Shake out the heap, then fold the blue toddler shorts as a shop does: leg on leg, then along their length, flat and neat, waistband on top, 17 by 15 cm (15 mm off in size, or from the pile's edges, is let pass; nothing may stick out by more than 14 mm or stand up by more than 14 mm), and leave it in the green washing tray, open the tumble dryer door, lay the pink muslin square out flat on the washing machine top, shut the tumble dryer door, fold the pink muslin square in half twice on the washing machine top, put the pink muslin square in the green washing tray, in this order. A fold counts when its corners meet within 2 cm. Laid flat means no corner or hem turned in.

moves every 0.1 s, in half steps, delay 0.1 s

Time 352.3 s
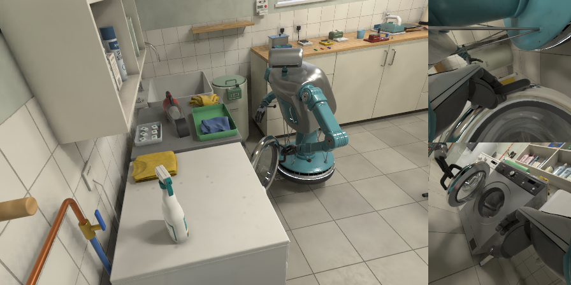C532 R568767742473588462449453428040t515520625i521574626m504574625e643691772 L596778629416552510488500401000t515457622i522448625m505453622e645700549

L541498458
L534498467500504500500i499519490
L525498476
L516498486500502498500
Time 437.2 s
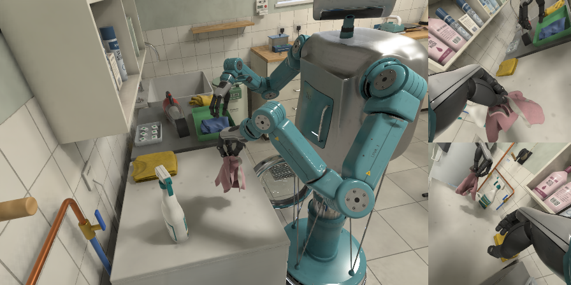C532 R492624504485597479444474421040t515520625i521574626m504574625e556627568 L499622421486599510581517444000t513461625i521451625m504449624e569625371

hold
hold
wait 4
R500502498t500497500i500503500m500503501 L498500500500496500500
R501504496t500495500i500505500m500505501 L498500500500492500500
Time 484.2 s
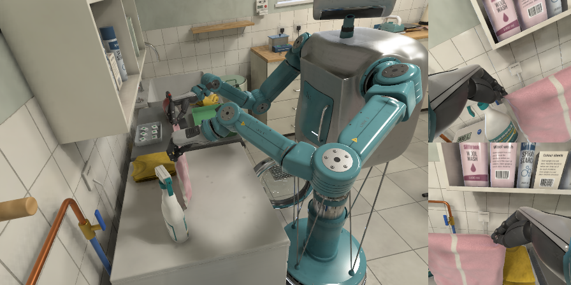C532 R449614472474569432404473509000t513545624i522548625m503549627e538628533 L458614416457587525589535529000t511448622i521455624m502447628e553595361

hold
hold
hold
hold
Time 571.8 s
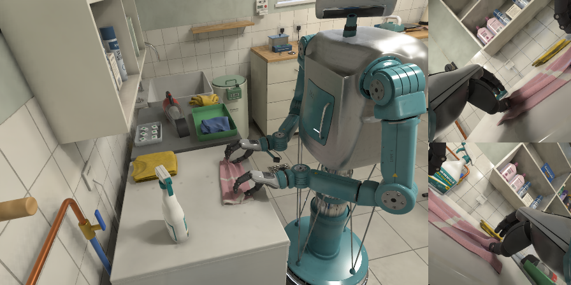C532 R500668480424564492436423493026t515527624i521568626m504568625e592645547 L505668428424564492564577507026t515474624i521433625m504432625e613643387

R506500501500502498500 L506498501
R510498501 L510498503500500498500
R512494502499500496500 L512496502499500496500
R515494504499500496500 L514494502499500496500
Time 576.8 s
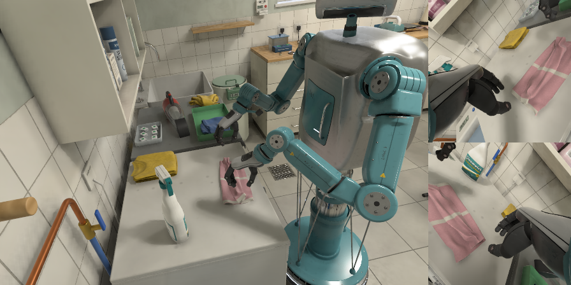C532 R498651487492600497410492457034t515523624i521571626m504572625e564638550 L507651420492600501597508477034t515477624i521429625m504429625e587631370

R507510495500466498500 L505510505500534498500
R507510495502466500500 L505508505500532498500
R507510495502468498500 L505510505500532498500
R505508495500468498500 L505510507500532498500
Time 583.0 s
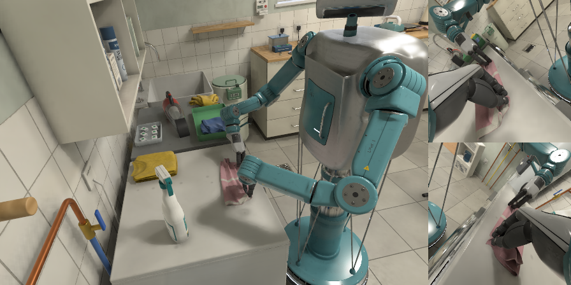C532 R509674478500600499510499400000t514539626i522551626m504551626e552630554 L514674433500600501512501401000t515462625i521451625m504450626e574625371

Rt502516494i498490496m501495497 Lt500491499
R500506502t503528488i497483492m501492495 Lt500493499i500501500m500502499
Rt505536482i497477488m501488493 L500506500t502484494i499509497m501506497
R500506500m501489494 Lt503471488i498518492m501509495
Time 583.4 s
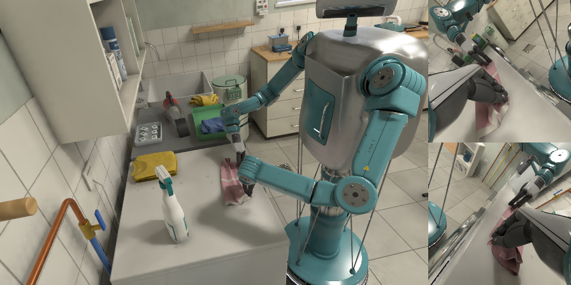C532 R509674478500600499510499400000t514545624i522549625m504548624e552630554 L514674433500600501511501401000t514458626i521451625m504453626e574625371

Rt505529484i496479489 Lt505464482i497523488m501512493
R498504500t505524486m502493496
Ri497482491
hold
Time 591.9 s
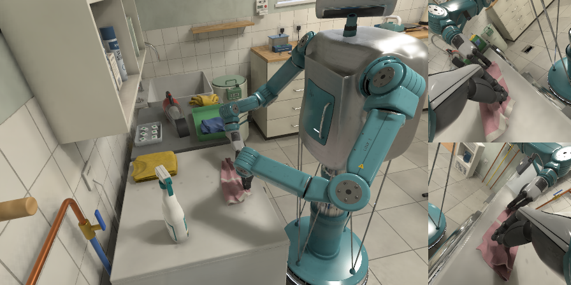C532 R508667475503600501510500401000t512551622i521545624m502548624e547627550 L512667436503600500511500401000t514456625i521453625m505454625e568623373

R481452496502500486500t503504498i500498499m502499500 L482452498502498486500
R481452496500500488500t502501499i501500500m501500501 L481452496500498488500
R483452496500498488500t500499499i501500500m500500501 L483454496500500488500
R482452498502498488500t499495500i501503501m499502501 L484452498500500488500
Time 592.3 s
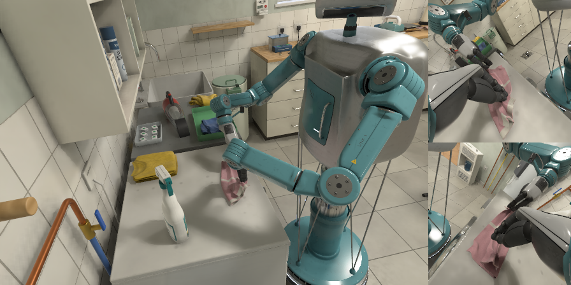C532 R505657474513599501511500401000t514550622i523547624m503549624e540622546 L509657435513599501511500401000t514456625i521453625m505454625e561618375

R482454498502500488500i501503501 L484452498502498488500
R483452496500500488500t499497500 L484452498502498488500
R483452496500498488500t498497500i501503501 L486452498500498488500
R481452496503498490500m499502502 L486452498501498490500
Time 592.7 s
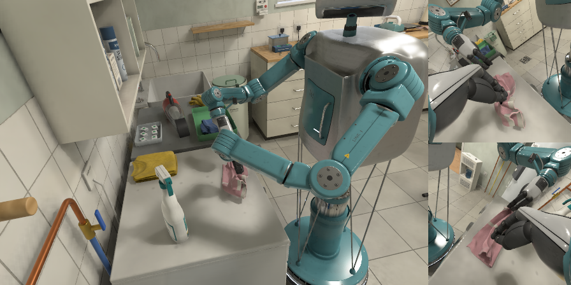C532 R501646473522598502512500401000t513549621i523547624m503548624e534617542 L506646435522598503512500401000t514456625i521453625m505454625e555613377

R482452498503498490500t498496500i502503501 L488452498501498490500
R484452498501498490500m499503502 L488452498503498490500
R486452498501498490500 L487452496501498490500
R486452498503498490500t497497501 L490452497501498490500
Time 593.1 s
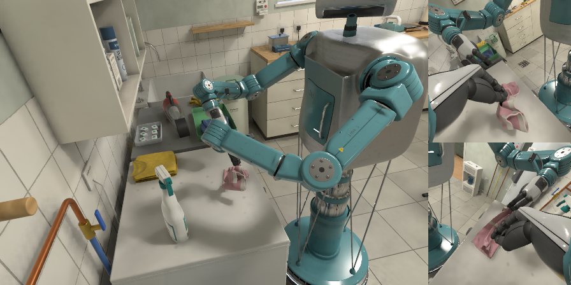C532 R498636473529596504513500401000t513548620i525548625m502549625e529610538 L503636434529596504513500401000t514456625i521453625m505454625e550608379

R488452498503498490500i501502501e476460485 L490452499501498490500
R492452497501498490500e477456493 L494452499503498490500
R494450499501498492500 L496450499501498490500
R496450501501498494500i499499499 L498448500501498492500
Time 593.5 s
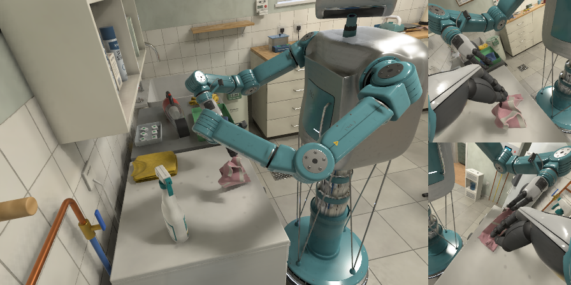C532 R496626473536593505515500401000t513546620i526551626m502551626e524601535 L502626434536593505515500401000t514456625i521453625m505454625e546602381

R498450500501498496500i498498499e485466496 L500450500
R498450500501498496500i498499499e484460502 L500450500501498496500e489470493
R498450500501500496500i498499500e486462500 L500450500e488462489
R500454500499500496500e490464499 L500454500499498496500e491468491
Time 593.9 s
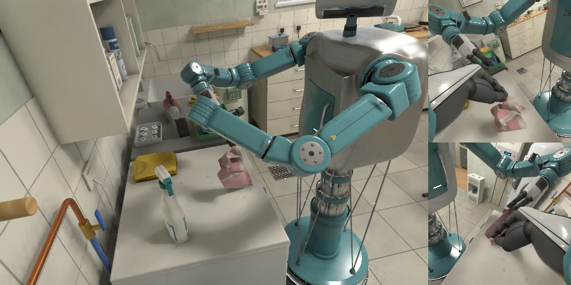C532 R496615473539592507516500401000t512546620i524550625m502551626e521594535 L502615434540592506516500401000t514456625i521453625m505454625e544596380

R500460498499498496500m501499500e490466501 L500462500501498496500e492476499
R498472500e492472501 L500470500501500496500e494480499
R498480500500500498500 L500480500e495482497
Ri499498499 L500490500
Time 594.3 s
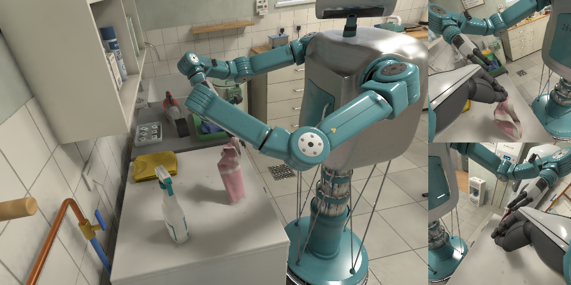C532 R495608473541591507517500401000t512546621i523550626m503551626e520588535 L502607434542591507517500401000t514456625i521453625m505454625e542591380

R502496500
hold
hold
hold
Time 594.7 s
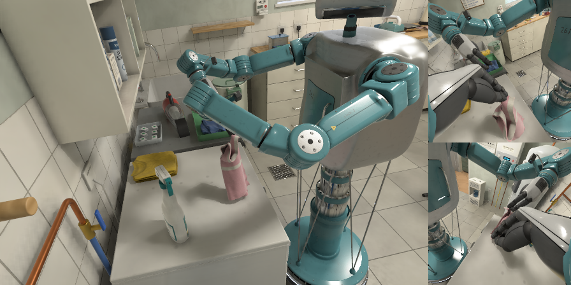C532 R496607472541591507517500401000t512545621i523549625m503551626e520588535 L502607434542591507517500401000t514456625i521453625m505454625e542591380

hold
hold
hold
hold
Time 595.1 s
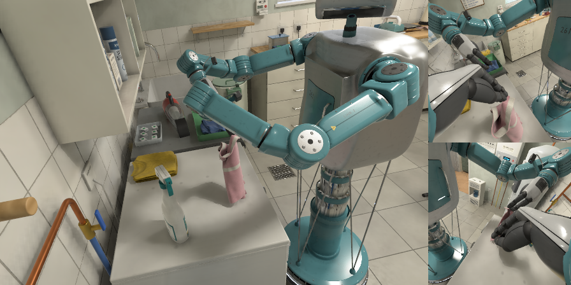C532 R496607472541591507517500401000t512545621i522549625m503551626e520588535 L502607434542591507517500401000t514456625i521453625m505454625e542591380

hold
hold
hold
hold
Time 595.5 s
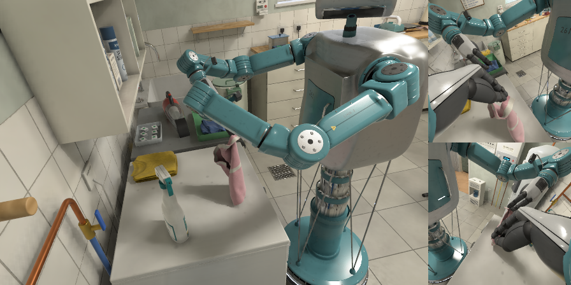C532 R496607473541591507517500401000t512545621i522549625m503551626e520588535 L502607434542591507516500401000t514456625i521453625m505454625e542591380

hold
hold
hold
hold
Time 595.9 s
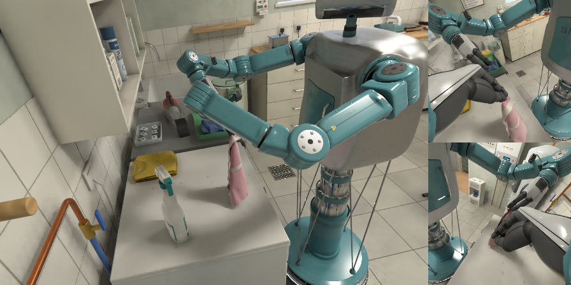C532 R496607473541591507517500401000t512545621i522549625m503551626e520588535 L502607434542591507517500401000t514456625i521453625m505454625e542591380

hold
hold
hold
hold
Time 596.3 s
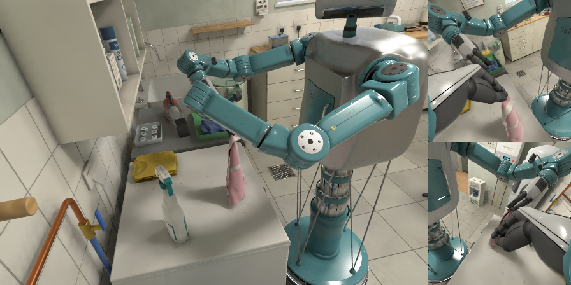C532 R496607472541591507517500401000t512545621i522549625m503551626e520588535 L502607434542591507517500401000t514456625i521453625m505454625e542591380

hold
hold
hold
Ri499498500
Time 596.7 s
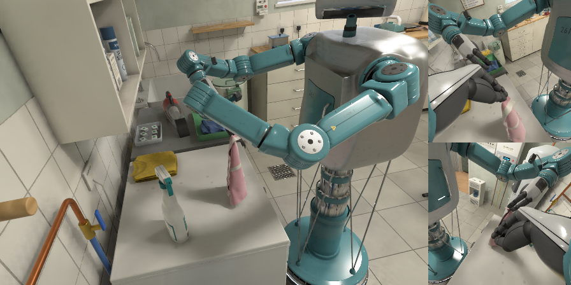C532 R496607472541591507517500401000t512545621i522550625m503551626e520588535 L502607434542591507517500401000t514456625i521453625m505454625e542591380

hold
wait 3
R501504504498504500500m499500499 L500496500500498502500
R501506506494506503500t499494501i500503501m499504500 L500494500503496504500
R502512512491512505500t499482502i501513502m498515501 L500492500505492505500
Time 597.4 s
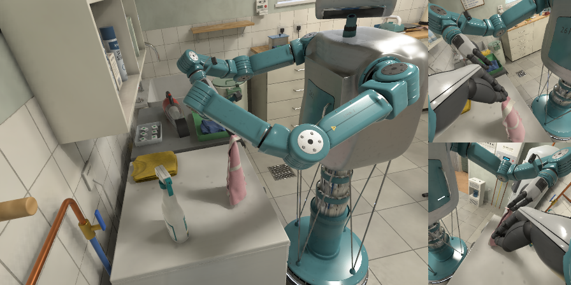C532 R496607473541591505515499401000t511545621i522550625m502551626e520590537 L502606434541591507517500402000t514456625i521453625m505454625e543591379

R504514514487516508500t499472501i502523501m500523501 L500490500505490507500
R504520518483520510500t501475501i500522500m500518500 L500486500507488509500
R507524519481522511500i499517498m501514499 L500484500508488511500
R509528519481522511500t502494501m502507499 L500484500508488513500
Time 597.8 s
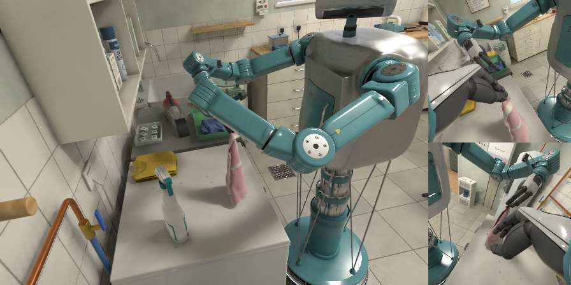C532 R496611475535593491503490401037t511519623i523570627m501572627e525599548 L502604434535593514525506403000t514456625i521453625m505454625e545593375

R510526517479522511500i499504499 L500486500508488511500
R510526515479522511500t502500501 L498486500510486511500
R510528515479522511500m501500500 L498484500510486511500
R514530512481522511500 L498484500508488511500
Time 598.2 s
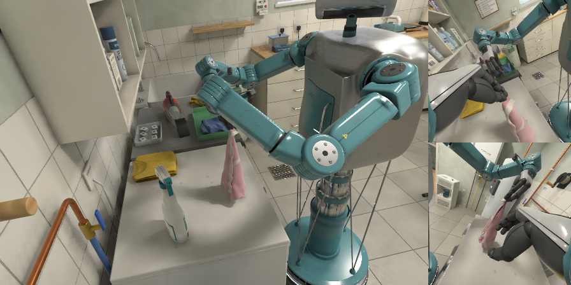C532 R498616478524593473489475404046t513516624i521577626m503578626e534609560 L501601435525594523533514407000t514456625i521453625m505454625e549595371

R514530510482522513500 L498484500508488511500
R515530508480522513500t501501501 L498486502508488513500
R515528506480520515500 L498486502506490515500
R517528506480520517500t502501501 L498486502504490516500
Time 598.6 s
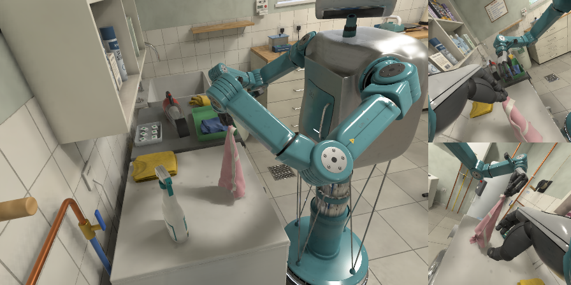C532 R500622479510590457477460411046t514516624i521577626m504577626e547617569 L500598436514595529539522411000t514456625i521453625m505454625e552597368

R517530504480520517500 L498486502504490516500
R519532504480520517500t501500500 L498488502504490514500
R519532504480518517500 L496488503504492516500
R519532506480518517500 L496486503506492515500
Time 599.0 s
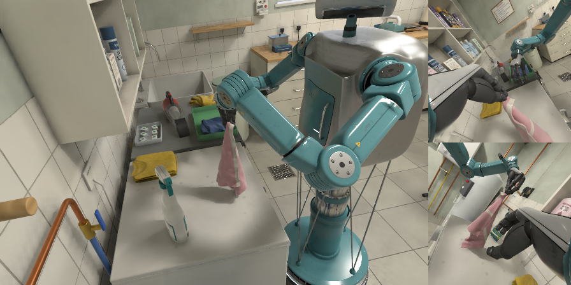C532 R503628480492583444471445422045t515517625i521577626m504577626e561625574 L499595436501595532543529414000t514456625i521453625m505454625e554598365

R521532505482518517500 L496486503506490515500
R523532505482520517500 L497486505504490514500
R523534503480520517500 L497488505504492514500
R519532504482518515500 L497488505504492514500
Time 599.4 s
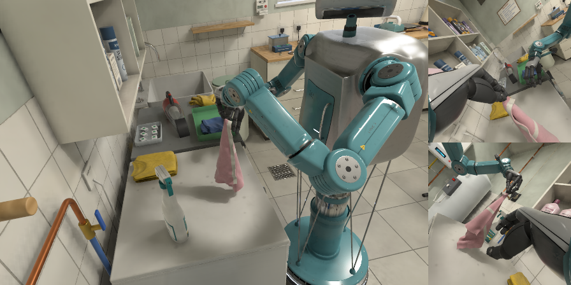C532 R507634481474572436468431435046t515516625i521577626m504577626e578631576 L498592437489593535545536418000t514456625i521453625m505454625e556599364

R517528504485514512500 L496490503504494514500
R512522502489510510500 L498492502503494510500
R508516501493508507500 L498494502501496506500
R504508499
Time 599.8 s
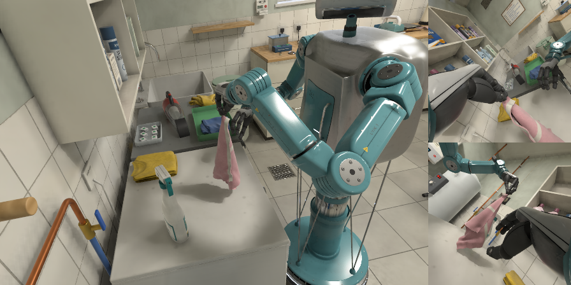C532 R510639481462563432469422445046t515516625i521577626m504577626e588634573 L497590438480591537545542421000t514456625i521453625m505454625e558600363

R502504500498502500500
hold
R500500500
hold
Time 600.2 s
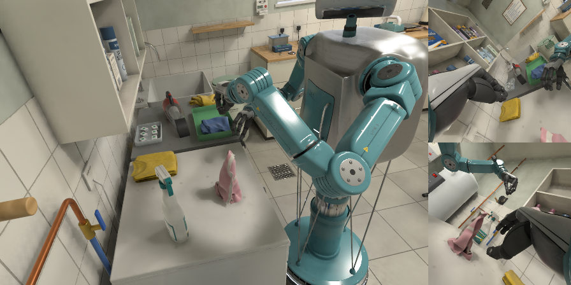C532 R510640481461562432468421447046t515516625i521577626m504577626e589635573 L497589438479591537545542421000t514455624i521452625m505454625e558600363

Lt501502500i500497501m499495500
hold
hold
Lt501498499i500502499
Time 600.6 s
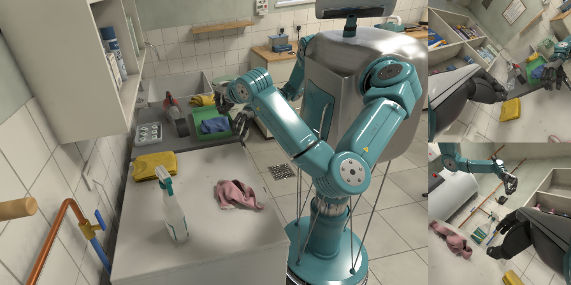C532 R510640481461562432468421447046t515516625i521577626m504577626e589635573 L497589438479591537545542421000t514456625i522449626m504451625e558600363

Lt501495498i499504498m499500500
Lt501498499i500502499m499500500
hold
hold
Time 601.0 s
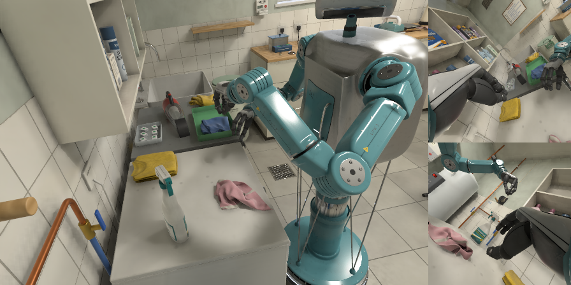C532 R510640481461562432468421447046t515516625i521577626m504577626e589635573 L497589438479591537545542421000t514456624i522449626m503450625e558600363

Lt501498499m501500500
hold
hold
hold
hold
Lt500498499
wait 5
Lt500498499
hold
hold
hold
L503508492502496500500t500498499i500501499
L508518485502494502500t500504500i501496501m499495501
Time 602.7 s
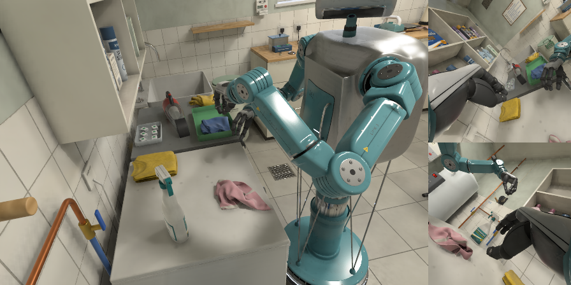C532 R510640481461562432468421447046t515516625i521577626m504577626e589635573 L497590437479591537546542422000t514457623i522449625m504451625e558601362

L515528474500490502500t500515501i501485502m499487502
L518536467500488502500t500523501i501481502m499482502
L523546461502484502500i500482500m500482500
L527552458504482501500i499489499m501488499
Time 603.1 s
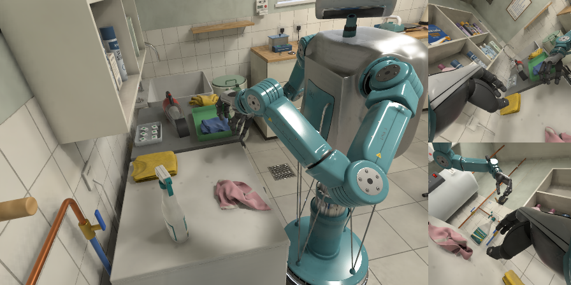C532 R510640481461562432468421447046t515516625i521577626m504577626e589635573 L500597431474590536552544427028t514476624i523432627m503434626e569605356

L531556458502482502500
L531558459502482502500i499498499
L529558462502482502500t501500500i499500499
L529560464502482502500
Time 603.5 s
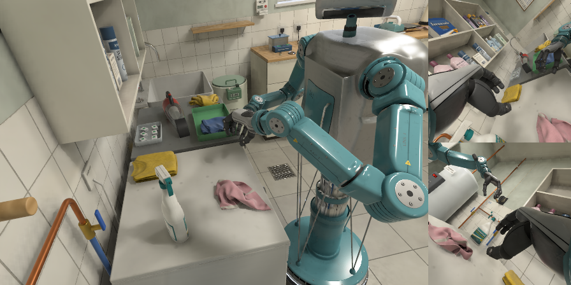C532 R510640481461562432468421447046t515516625i521577626m504577626e589635573 L507609422468589534561546435038t514480624i522427626m504428625e586608349

L531560463502482502500
L532562465503482504500t501499500i499501500
L534562467503480506500
L534562469505480507500t500499500
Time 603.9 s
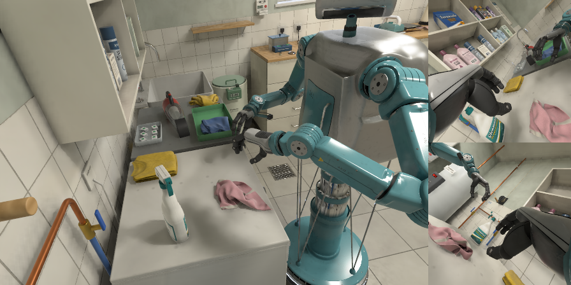C532 R510640481461562432468421447046t515516625i521577626m504577626e589635573 L513622414461587531567550445037t515479624i521428625m504428625e604607345

L536562471505480507500
L537564473505482507500
L537564475503482506500
L537564475503480506500
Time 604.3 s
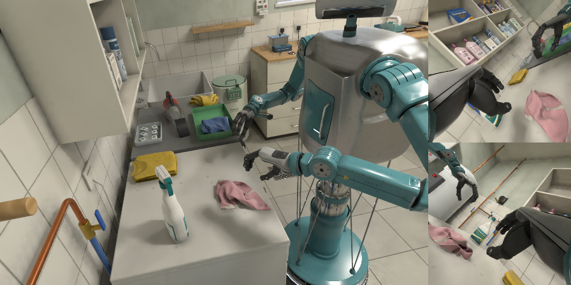C532 R510640481461562432468421447046t515516625i521577626m504577626e589635573 L520635409452583528571555457036t515479624i521428625m504428625e622610348

L539564475503480506500
L539564477503482506500
L534558479503484506500
L528552484503486506500
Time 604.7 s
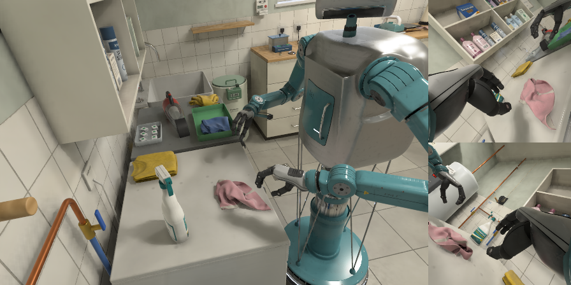C532 R510640481461562432468421447046t515516625i521577626m504577626e589635573 L528647404445580524573560468036t515479624i521428625m504428625e637615357

L523540489503490504500
L517528492502492502500
hold
L502504500
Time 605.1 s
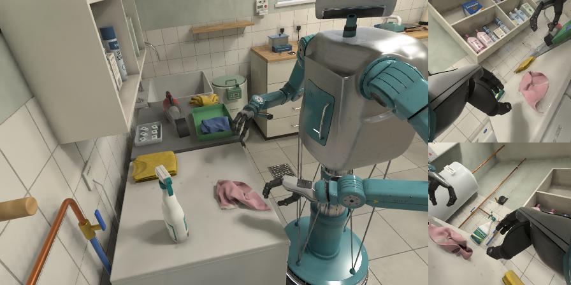C532 R510640481461562432468421447046t515516625i521577626m504577626e589635573 L531653402442579522574562473036t515479624i521428625m504428625e643616361

hold
L500500500
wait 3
Le503504508
hold
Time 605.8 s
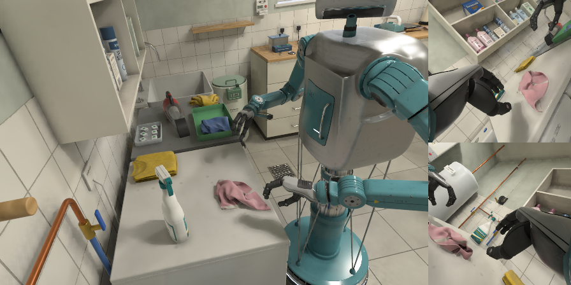C532 R510640481461562432468421447046t515516625i521577626m504577626e589634573 L531653402442579522574562473036t515479624i521428625m504428625e643616362

Le506510515
L498502500500502500500t500506500i500494500m500494500
L498502502498506498500t500508500i500492500m500492500
L497502505495512495500
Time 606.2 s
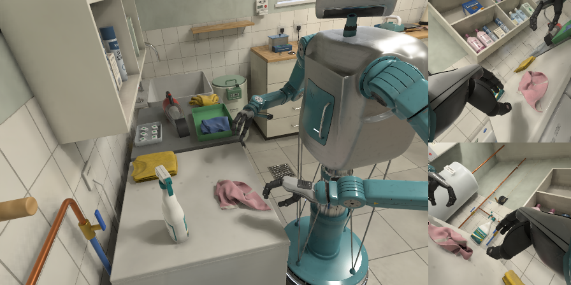C532 R510640481461562432468421447046t515516625i521577626m504577626e589634573 L531654402443579522574561471044t515483624i521423625m504423625e643617362

L495502507493518491500e462474455
L491502511490524489500
L491504511490528487500
L492506513490530485500
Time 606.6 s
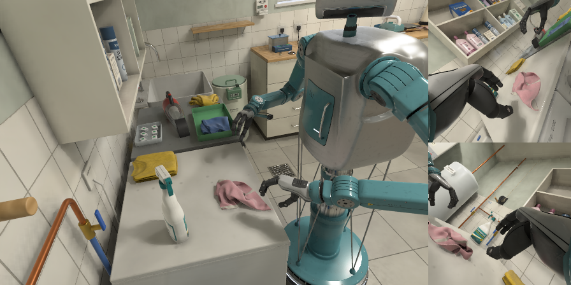C532 R510640481461562432468421447046t515516625i521577626m504577626e589634573 L530654404453584525572554456051t515486624i521420625m504420625e632609350

L492506513488532485500e405426438
L491508509488530485500e413438455
L491508505488530485500e437470478
L491508507488530485500
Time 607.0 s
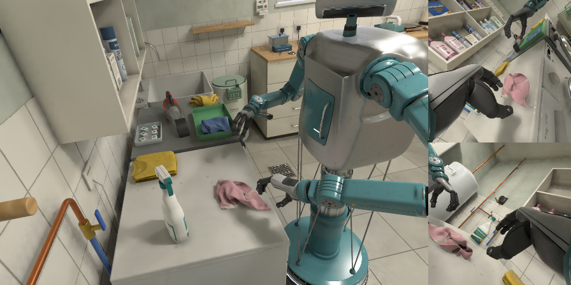C532 R510640481461562432468422447046t515516625i521577626m504577626e589634573 L529657406468591526565541436052t515487624i521420625m504420625e615598341

L492504513490532485500
L492506515490530485500
L492508513488530487500
L492512513484530488500
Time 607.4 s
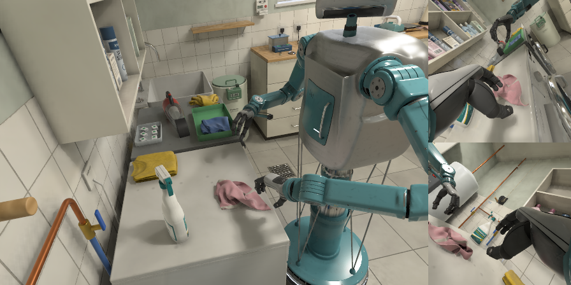C532 R510640481461562432468422447046t515516625i521577626m504577626e589634573 L527658409483596524553529420052t515487624i521420625m504420625e608604344

L490512517483530490500
L489516520483530492500
L489518520481530494500
L490518517481528494500
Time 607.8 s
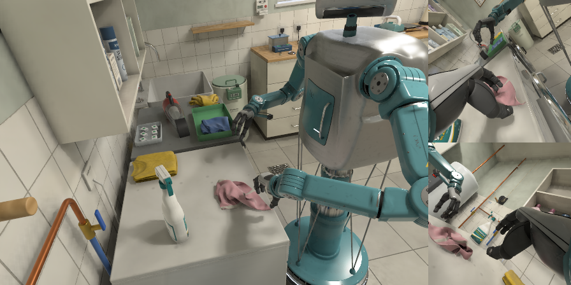C532 R510640481461562432468422447046t515516625i521577626m504577626e589634573 L526662412493599514535516407052t515487624i521420625m504420625e597611348

L492518515481528493500
L494522513483526492500
L495524509485524494500
L499528506490516497500
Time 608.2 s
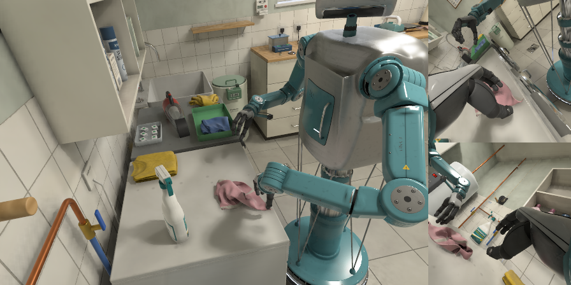C532 R510640481461562432468422447046t515516625i521577626m504577626e589634573 L525666414499600502517502401052t515487624i521420625m504420625e587615353

L499530504
L500528502
L500520500500500500500
L500514500
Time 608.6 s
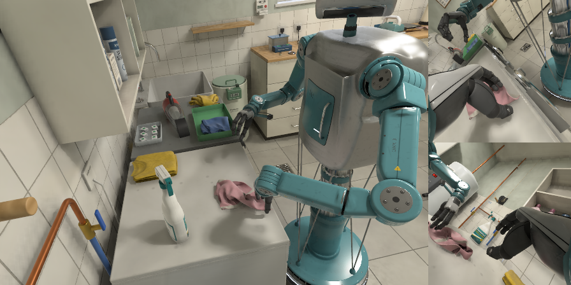C532 R510640481461562432468421447046t515516625i521577626m504577626e589634573 L525672414500600500513500401052t515487624i521420625m504420625e586617355

hold
hold
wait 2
L500502500
L500504500
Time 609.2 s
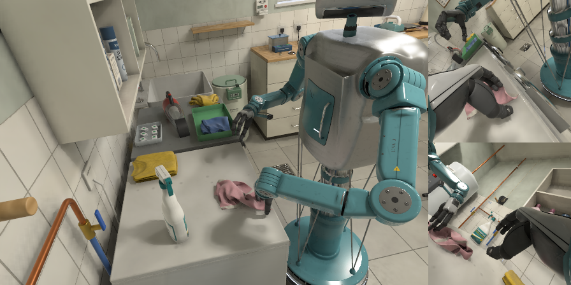C532 R510640481461562432468421447046t515516625i521577626m504577626e589634573 L525673415500600500513500401052t515487624i521420625m504420625e586617356

hold
L500502500
L500504500
hold
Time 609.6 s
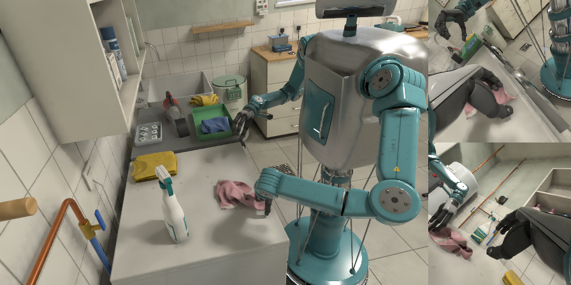C532 R510640481461562432468421447046t515516625i521577626m504577626e589634573 L525673415500600500513500401052t515487624i521420625m504420625e586618356

L500504500
hold
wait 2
Lt500494500i500505500m500505500
hold
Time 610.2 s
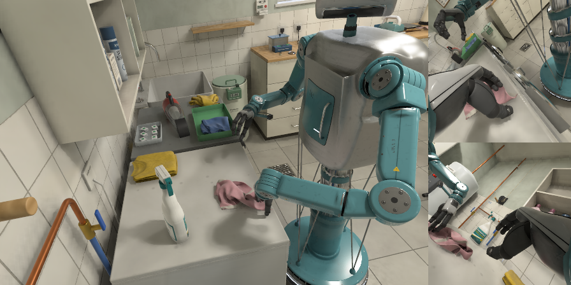C532 R510640481461562432468421447046t515516625i521577626m504577626e589634573 L525674415500600500513500401050t515486624i521421625m504420625e586618356

Lt500494500i500505500m500505500
Lt500496500i500505500m500505500
Lt500496500i500505500m500505500
Li500505500m500505500
